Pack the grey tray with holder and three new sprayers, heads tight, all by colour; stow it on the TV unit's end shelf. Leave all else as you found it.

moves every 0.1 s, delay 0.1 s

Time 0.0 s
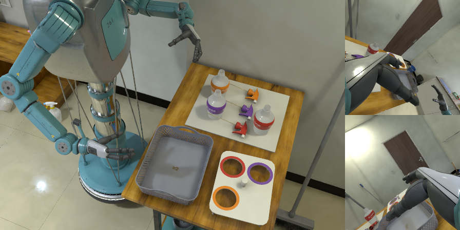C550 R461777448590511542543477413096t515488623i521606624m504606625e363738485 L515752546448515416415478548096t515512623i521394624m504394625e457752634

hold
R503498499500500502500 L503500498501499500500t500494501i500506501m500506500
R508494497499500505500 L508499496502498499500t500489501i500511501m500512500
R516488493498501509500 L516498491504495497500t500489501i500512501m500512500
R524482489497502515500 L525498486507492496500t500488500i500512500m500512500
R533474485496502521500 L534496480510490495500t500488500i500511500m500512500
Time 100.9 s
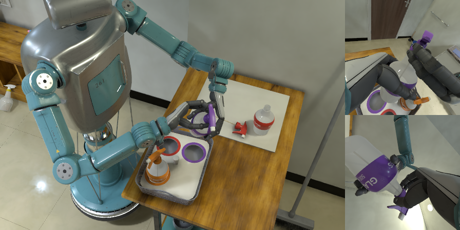C550 R533739446597508478523457588028t515524624i521567625m504568625e417770415 L528758452425547453434458563079t513501625i521402626m504413626e517758548

Rt501499500i500502500m500501500
R500502500t501499500i500502500m500502500
Rt501498500i500502500m500503500
Rt500496500i500505500m500505500
Rt500496500
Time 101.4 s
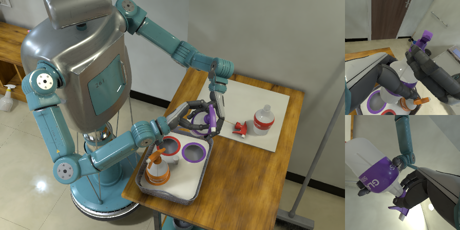C550 R533740446597509478524458587034t516522624i521570625m504571625e417770416 L528758451425547453434458563079t516501626i521402626m503413627e517758547

Ri500504500
Rt500499500 Lt500482502
hold
R495500502500501499500 L501500501500501499500
R489499504500502498500 L502501502501502498500t499482502i500511502
R481498507500500499500 L502501503501503496500
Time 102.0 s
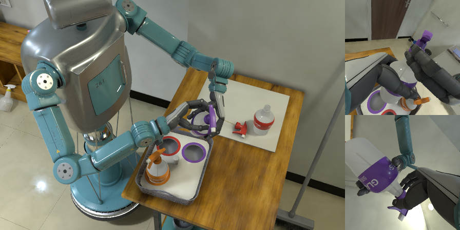C550 R532739446597509477524457587041t515519624i521575625m504575625e417771417 L528758452425548454434459563079t516501626i521402626m503413627e517758547

R477496508499497500500 L503501504501505495500
R482495506497492503500 L504501505501505495500
R490493502495488506500 L504502505502505494500
R495492498494487508500t500499500i500501500m500501500e495446462 L504503505502505494500
R495492496494486509500m500502500e500462478 L505503507501506493500
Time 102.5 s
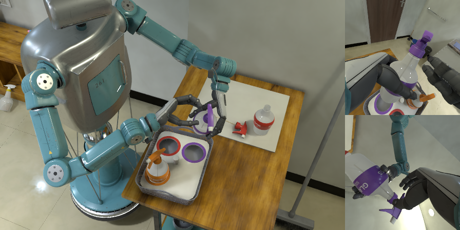C550 R524737449598511486517462591041t515519624i521575625m504575625e410765409 L530759454426555461436463567079t515501626i521402626m503413627e518756548

R492491500493482510500 L506503509502508491500
R490490504492480511500i500501500 L508503510503509490500t499482502
R490491505491480511500 L508503510503510489500
R494495504491481510500 L508504511502510489500
R498499502490481511500 L508504511502510489500
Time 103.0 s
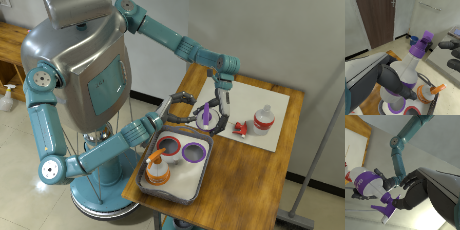C550 R519733451595529514493476597043t515518624i521576625m504576625e414752403 L533761459432568474441470575079t515502626i521402626m503413627e520752548

R502501501490482512500 L508504510503510489500
R504501500489482512500 L508503510503510489500
R504502499489482513500 L507503509502509490500
R504501498488482514500 L506503509502508491500
R506503500489483513500 L506503508502507492500
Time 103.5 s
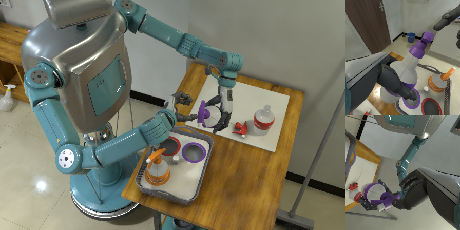C550 R519734452577552536463490593044t515518624i521576625m504577625e431740407 L538764465443582488450477584080t514502626i521402626m503413627e522748549

R508506502491486511500 L505502506502506493500
R508507502493490508500 L503502504501504495500
R505504501495494506500 L502501503501503497500
R502502501497497503500
hold
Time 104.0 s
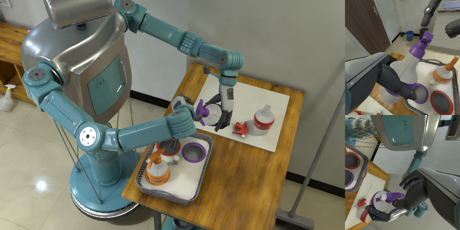C550 R522737453557570543444495583044t515518624i521576625m504577625e446728417 L541765469452588496456480588080t514502626i521402626m503413627e523747550

hold
hold
R503503502
R506506504499499500500
R509510506
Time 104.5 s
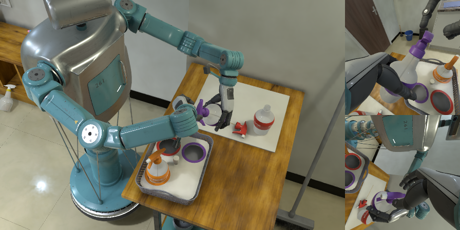C550 R523738453556571543443495582044t515518624i521576625m504577625e447727418 L541765469452588496457480588080t514502626i521402626m503413627e523747550

R511511507
R509511507
R507508505500500501500 L500500500499500499500
R504504502503504503500 L500500500498499499500
R501501501507508505500e494505493 L500500500498497498500
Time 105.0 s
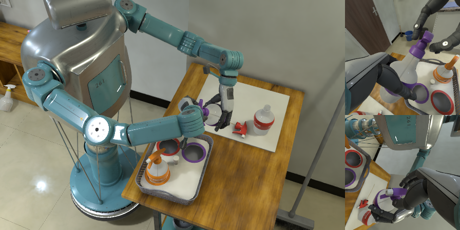C550 R527743456555571543443495582044t515518624i521576625m504577625e451728423 L541765469453588496456481588080t514502626i521402626m503413627e523747551

R499500500512515508500 L500500500496495497500
R499500500516522513500 L499500500494492496500
R500500500522528517500 L500500500492489494500
R500499501525532519500m500499500 L500501500490487492500
R500499501526532519500 L499501500488486491500
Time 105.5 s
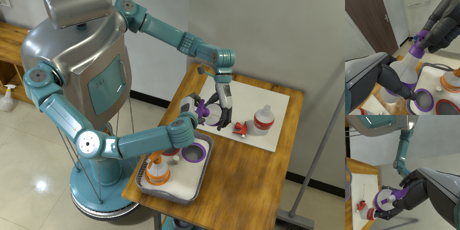C550 R527743457555572543481461590044t514517624i521576625m504577625e443736416 L541765468462590480443494582080t514502626i521402626m503413627e522752557

R499499501526532519500e466519481 L499500500487484490500
R500499500525531518500 L500501500486483489500
R500499500523529517500m500498500 L499501500485482489500
R501499500522527516500t502500500 L499501500485482489500
R501498500520525514500m499498500e480477483 L500500500486482489500
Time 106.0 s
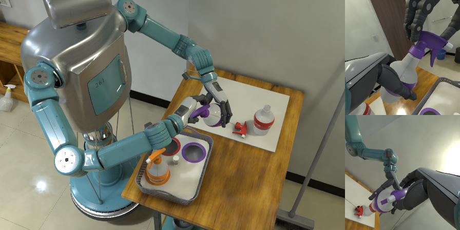C550 R527743457555572543544432558045t514517624i521576625m505577626e426745406 L542765467490586451423524559080t514502626i521402626m503413627e517765567

R501499500516520511500t502501500 L500500500488485491500
R501499499511514508500 L500500499491489493500
R501499499509510506500 L500500499494492495500t501482502i498511502m501510499
R500499500508509506500t502502500m500499499e496475496 L500501500495493496500
R499499501507508506500 L500501500494493495500
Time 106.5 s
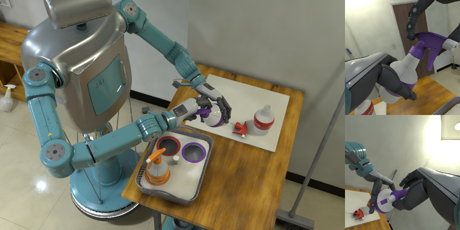C550 R527743457556571543568432525045t515516624i521576625m504576626e420731400 L543765466513576437417543535079t514502626i521402626m503413627e509776568

R500499501507508505500m500499499 L500501500494493495500
R501500500511514508500t502502500 L501501500492489494500e483515496
R501500499517522513500 L501501499488484491500
R501499498521527516500 L500501499485481489500
R501498498523530517500 L500501500484480488500e467519485
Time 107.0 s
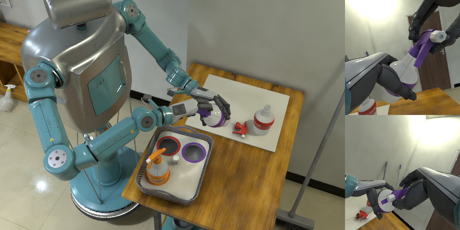C550 R527743458555572544582443492044t515518624i521576625m504577625e420739401 L544765465536562430419558509080t514502626i521402626m504413627e500784566

R501498498523531517500 L501500500485480488500e481509487
R501499498524532518500e526503515 L502500500486481489500e490503486
R501499499525532519500 L502501500487483490500
R501499499526534520500 L501500500489485491500
R500499499525532520500 L500500500490487493500
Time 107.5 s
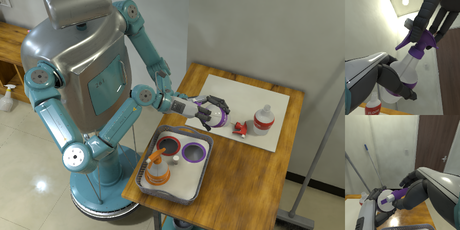C550 R528742457556570544571488430044t515517624i521576625m504577625e432745410 L545764465568534435435569468080t515502626i521402626m504413627e488790558

R500499499521528517500m500498500 L501500500492490494500
R499500498516522513500m500497500e520490515 L501500500494492495500
R499500499511515509500 L501500500496495496500
R499500499504505504500t501501500 L500500500498497498500
R500500500497496498500m499498499
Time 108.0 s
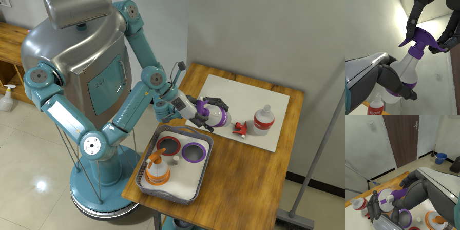C550 R528742457556570544536527411044t515517624i521576625m504576626e445741419 L545763466580520443448571452080t515502626i520402626m504413627e484790551

R495494496490488493500
R488486491484480488500
R487484491479473484500t499500500
R490490495475468481500m501501500
R495495498472464479500e459506476
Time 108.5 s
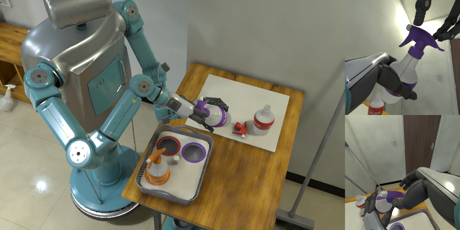C550 R524737454556571543566494425042t516518624i521576625m503575625e436742411 L545763466580520444448570451080t515502626i520402626m504413627e484790550

R497498499471463478500e460502479
R498500500473465479500m500501500
R498501500476467481500
R499501500478470482500
R500500499483476485500
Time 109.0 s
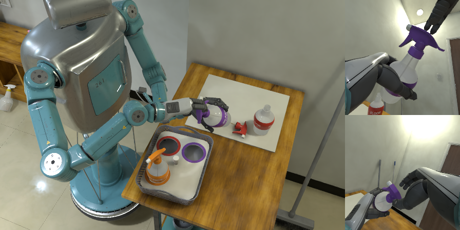C550 R523737454554572543582443492043t515518624i521576625m504576625e418742401 L545763466580520444448570451080t515502626i520402626m504413627e484790550

R500500499486482488500 Lt499482501i500512502
R500500499487484490500
R501500499487484490500e506509504
R501500500485481489500e515530512
R500500501482476486500e523539520
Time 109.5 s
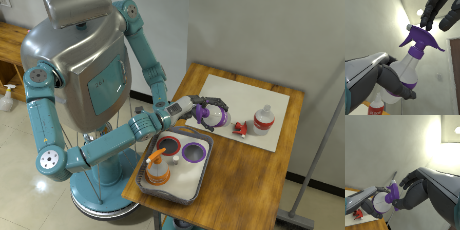C550 R523737453555571543563431534043t515518624i521576625m504576625e416737400 L545763466580520444448570451076t514500625i521404627m504413627e484790550

R499501500479472483500
R499501500476469481500
R499501500473466479500
R500500499471464478500
R500501499470463477500
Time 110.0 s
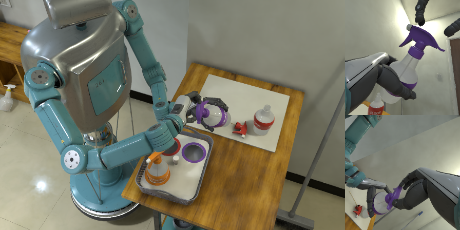C550 R522737453556571543507444582043t515518624i521576625m504576625e431746409 L545763466580520444448570451077t514500625i521404627m504413627e484790550

R500501499473466479500
R500501499476470482500e524465515
R500500499481478487500
R500500499487486492500 L500499500
R500500500494493496500
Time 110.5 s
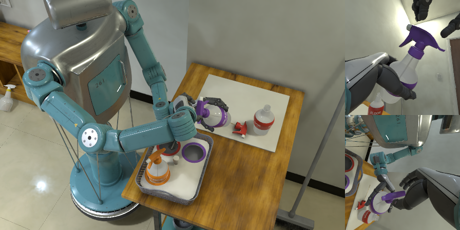C550 R523737453556571543449488585043t515518624i521576625m504576625e446730418 L545763466580520444448570451077t514500625i521404627m504413627e484790550

hold
hold
R502504501499499500500
R505507503 Lt500483502m501510498
R508510506500499499500
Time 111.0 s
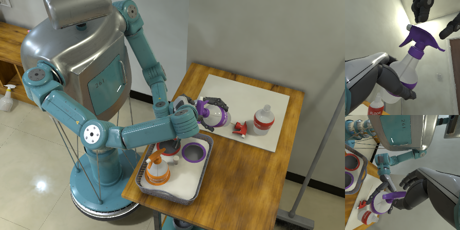C550 R523738453555571543445493583043t515518624i521576625m504576625e448728420 L545763466580520444448570451077t514500625i521404627m504413627e484790550

R510512507
R509511507
R506508505
R503504503502503502500
R501501501505507504500
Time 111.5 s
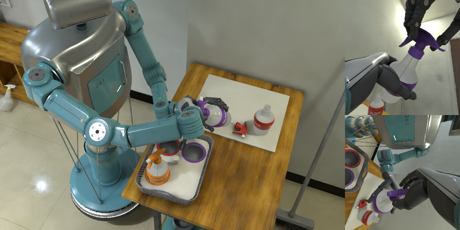C550 R527743456556571544445492583043t515518624i521576625m504576625e451730423 L545763466580520444448570451078t514501625i521404627m504413627e484790550

R500500500510512507500
R500500500514517511500
R500499500518523514500
R500499501521527516500e474528481
R499499500523529518500 Lt501482502
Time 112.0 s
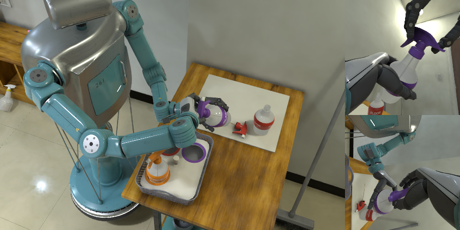C550 R527743456556571543476464590044t515517624i521576625m504577625e445738419 L546763466580520444448570451078t514501625i521403627m504413627e484790550

R499500500524530518500t501500500m499500501
R500499501524530518500
R500499501524530518500
R501499500524530518500m500499500e470502483
R501500500523529518500t502500500e473486480 L500500500499500499500
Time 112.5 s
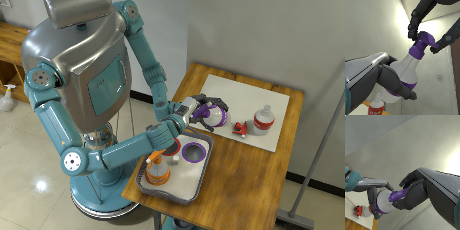C550 R527743457555571543538432563044t514517624i521576625m504577626e430750410 L545763466580520444448570452078t515501625i521403627m504413627e484790550

R501499500520524515500
R500499500517520512500
R500500501515517510500m499498499e492485492
R500500502515517511500e498507501
R500500501517521514500
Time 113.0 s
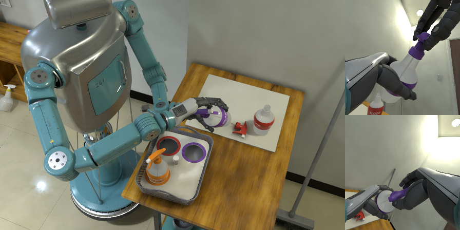C550 R527743457555571544571433519044t515517624i521576625m504577625e420741402 L545763466580519443449571451078t514501625i521403627m504413627e484790550

R502499499518523514500t502500500
R502499498516521512500m500498500 Lt503482502m500510499
R501499498514518510500
R501499498512516510500
R501500499512516510500m500498500
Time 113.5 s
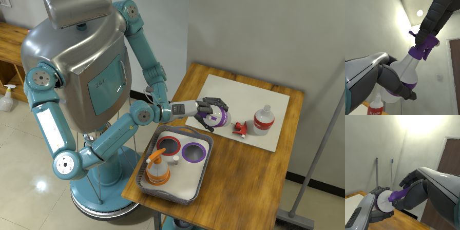C550 R528742457556570544583451474045t515517624i521576625m504577625e423752407 L545763466580519443449571451078t514501625i521403627m504413627e484790551

R500500500512516510500
R500500500512515509500t505502499
R500500500512515509500m499497499
R500500499512515510500t508503500m498496499
R500500500512516511500t508502500m498497499 Lt505482502i498510502
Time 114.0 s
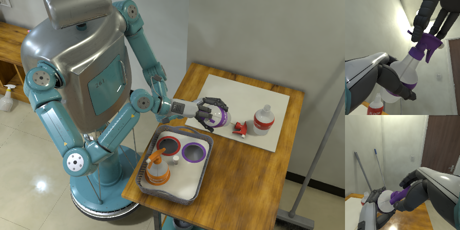C550 R528742457556570544578473443047t510515623i521576625m506578626e430754412 L545763465580520443448571452078t513501625i522404627m504413627e484790551

R500500500512516511500t507507500i500496499 L501500501
R500500500513516510500t507512499i500493499m498495499
R500500499512515510500t508518498i500490498m498492498
R500500500510512508500t509515498i500493499
R499501500507508506500t510511500i500498500m497490499 Lt506480503
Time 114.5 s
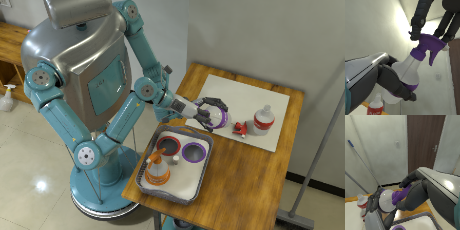C550 R528742457556570544562499421039t505521623i521567624m507583625e439752419 L545763465579520442447571453080t513503625i521404627m504413628e484790551

R499501500504505504500t510506500i500503501m497490499
Rt511504501i500505501m497491499
Rt511502501i500505501 Lt507479503i498508501m499511498
Rt511501501i500504501m497492499
R499501500501499501500t511501501i500503500
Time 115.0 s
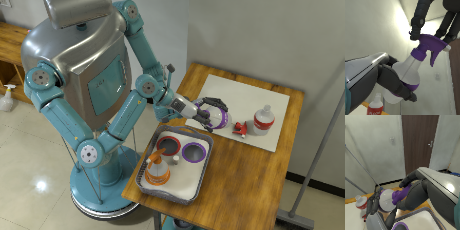C550 R528742457557570543559502419043t504519623i521572625m508583626e440752419 L545763465579520442447571453080t513504625i521405627m504413628e484790552

R500501500499497500500t511501501i500502500
R500501500495492497500t511500501i500502500 Lt508480502i498507501
R499502500489486492500
R498503499485481488500
R498503499482476485500t505503500e471505481 Lt505481502
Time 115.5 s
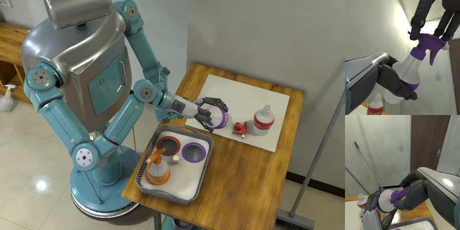C550 R528742457557570543570486430045t512517624i521575625m506580626e437753417 L545763466579520442448571453078t516502625i520405627m504413627e484790551

R499504499484472483500t502504500i500497500m498494500
R499504498491469483500t501499500i500501500m499497500
R499503497498469485500t500502500i500498500m499500500 Lt501481502i501508502
R499500496502473486500t500504500i500496500
R500499495503478488500t500504500e492496495 Lt498482502
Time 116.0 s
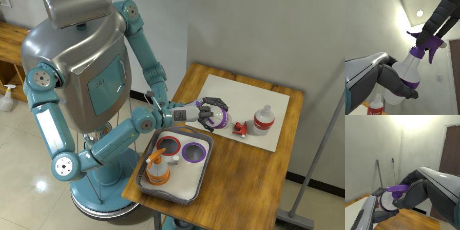C550 R528744456550563559586454476041t515520624i521574625m504578626e422754407 L545763466580519443449571451078t519501626i519403627m503413627e484790551

R502499494502481489500t500504500i500496500e502508505
R502499496502480489500t500504500i500496500e513522518 L500500500500500501500
R502500496502477488500t500504500i500496500e524526527 Lt498480502m501510498
R501500498502476488500t500504500i500496500
R500499499502482490500t500504500i500501500 Lt497480502
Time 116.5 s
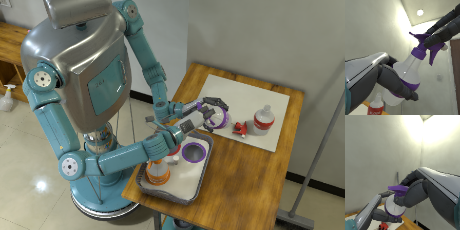C550 R528743455534552579578438507031t515526624i521568625m504578625e425759412 L545763466580519443448570451082t517504625i520402627m503413627e484790551

R499499500501489494500t500504500i500501500
R499500500500495497500t500504500
Rt500504500
hold
Rt500504500
hold
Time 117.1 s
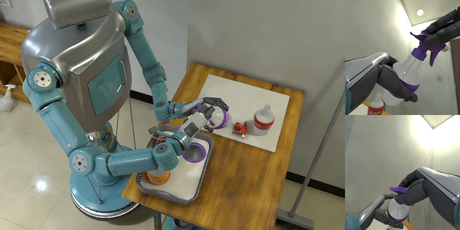C550 R527743455526548584571432517025t516533624i521568625m504578625e433761418 L545763466580520443448570451084t515505625i521402627m503412627e484790551

Rt499503500
Rt499503500
Rt500504500
hold
Rt500504500
Rt500504500
Rt500504500 Lt498479503i500510502
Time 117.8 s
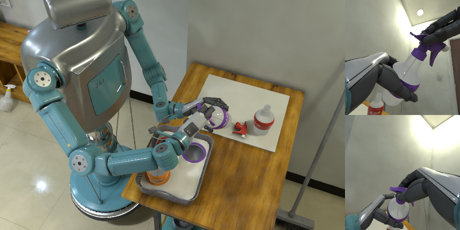C550 R527743455526548584571432517018t515540625i521568625m504578625e432760418 L545763466580520443448570451084t515505625i521402627m503412627e484790551

R500499500t500501499i500498500m500499500
R500498501499502502500t501506497i500494499m500497499 L499500499499502502500
R501496502498504505500t501512495i500491498m500495499 L499500499499504504500
R502493503497507507500t501514494i500490497m500495499 L499499498498506507500
R503490505496509510500 L499498497496509510500
R503488507495512513500 L499497496495512513500e509499510
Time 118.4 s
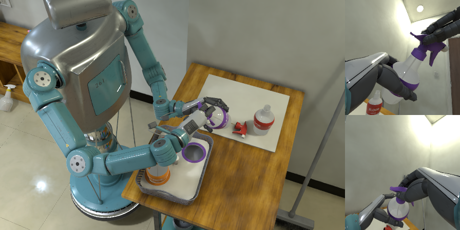C550 R528741456528552581576437514013t515542624i521567625m504573624e431758415 L545763465576523439441566453081t514503625i521402627m503412627e484790551

R504487508494514515500 L498497496494514515500e517496514
R506487508493515516500m500499500 L498497496494516515500e521493516
R508487508493516516500t501512496 L498498496493516516500e523491516
R510488507494516516500 L498497495493516517500e520492514
R511489506494516517500 L498498495494516517500e514494512
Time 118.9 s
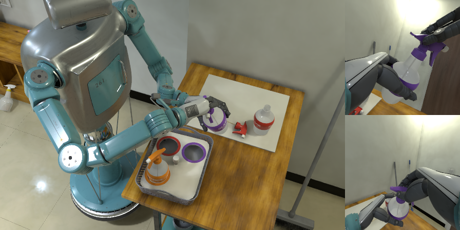C550 R531736459530569566592461499012t515542623i522567625m504571624e430741407 L543762462550532419416542465080t514503625i521402627m503412627e492788558

R512490506494516516500 L498497495494516516500e508497509
R511492505494515515500 L497497496494515515500
R510494504495513513500 L497498496495512513500
R509495502496510510500i499489497 L498498497496510510500t500488502i499507502m501508499
R506497502497506507500 L499499498497507507500t500497501i500502501m500502500
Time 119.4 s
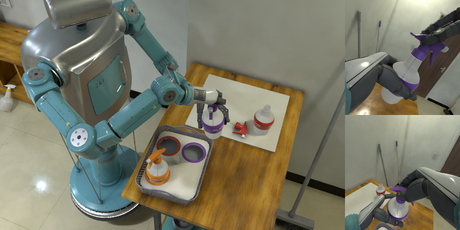C550 R536732461525583550596486475012t515542624i522567625m504571624e440724412 L541761459517532407402512486080t514502625i521402627m503412627e497785562

R504498501498504504500 L499499499498504504500t500501500i501500500m500499500
R502499500499502502500 L500500499499502502500i500499500m500498500
R500500500 Lt500498501i500499500m500499500
Lt500499501i499499500m500499500
L500500502t500504498i499494497m501492499
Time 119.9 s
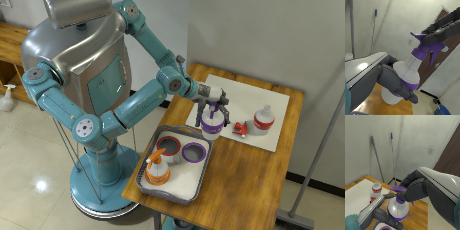C550 R538731462522586546595493469011t515543624i521567625m504571624e444720415 L540760458507530405400504494090t514508624i522398625m503409627e499784564

R500500500 L499498507t500513494i499485491m501480497
L498496514t500515492i500482488m501478494
Rt504512496i499488497m500498500 L498493525t500508496i500488491m501486495
R499501501 L500490535t501500500i500497498m500495497
R498505502500501500500 L505489542499497500500i500503504e504496536
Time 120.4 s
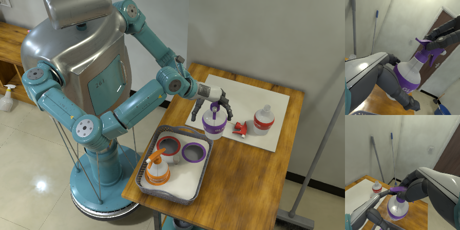C550 R538731461522586546595493469011t513543623i521567625m504572624e444720415 L539758464508530405400504493096t515521618i521382616m504388623e499784569

R496512503500502500500 L512491542498494501500i500505505m500501500
R493520505500503500500 L523498529498491503500i500506504
R491529506500505500500 L528503515497490503500
R488538508500507500500 L523504507497491502500
R485544511500508500500 L515503504499494501500
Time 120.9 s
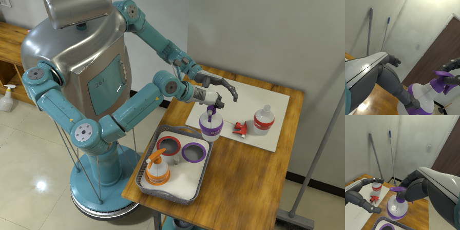C550 R535739464524586545593492464011t514543624i521567625m504571625e442725413 L548756481518527405402501482096t516518620i521388621m504388622e499784581

R484546512500508500500e492522496
R485545511500508500500 L502500501
R487538510500507500500
R490530507500506500500
R493520505
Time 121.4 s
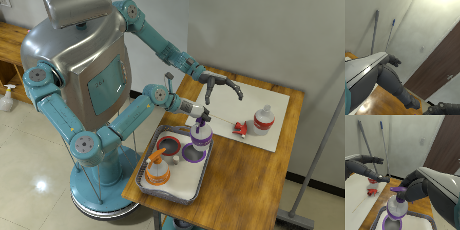C550 R528762469531586541587492451011t514543624i521567625m504571625e438737412 L552756482522526406403500477096t516518620i521388621m504388622e499784580

R496512503500502501500
R498505501
hold
Rt505512495m500499499
hold
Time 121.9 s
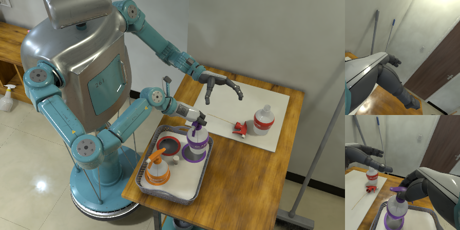C550 R526768470532586540585493448011t514543624i521567625m504571625e438741413 L552756482522526406403500477096t516518620i521388621m504388622e499784580

R500500500
hold
hold
hold
R499502501499500501500
